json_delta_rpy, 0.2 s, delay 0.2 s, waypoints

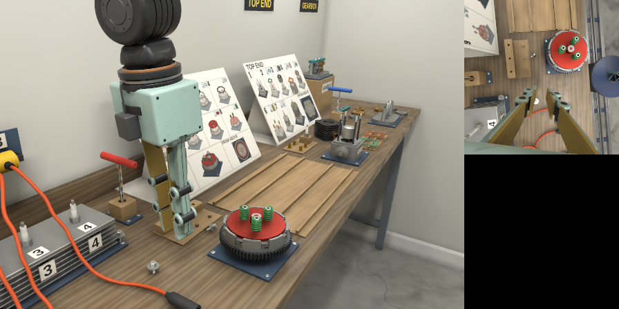R 853 -37 914, -6 -9 -99, -97 23 4, 27. Camera 482 373 1250, 50 -79 -36, -84 -54 2

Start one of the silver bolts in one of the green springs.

{"arm": {"position": {"x": 20.8, "y": 37.6, "z": -20.4}, "rotation": {"roll": 5.4, "pitch": -3.5, "yaw": 12.7}}}
